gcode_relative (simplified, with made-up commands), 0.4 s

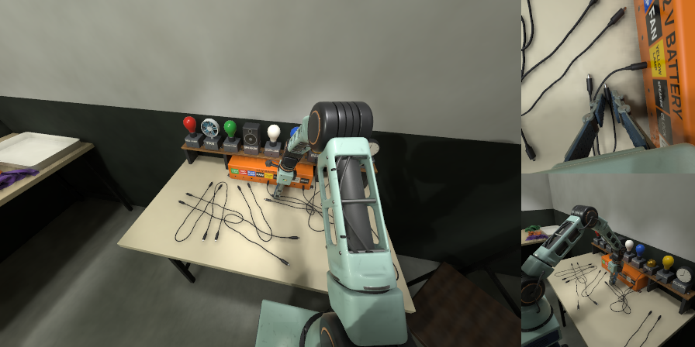R 570 177 843, -2 17 -99, 100 8 0, 18. Base. Camera 0 150 1512, 72 14 -68, 19 -98 0

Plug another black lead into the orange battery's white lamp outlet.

G91 G1 X-0.2 Y-0.1 Z-1.1 A0.0 B0.0 C0.0 S0.0
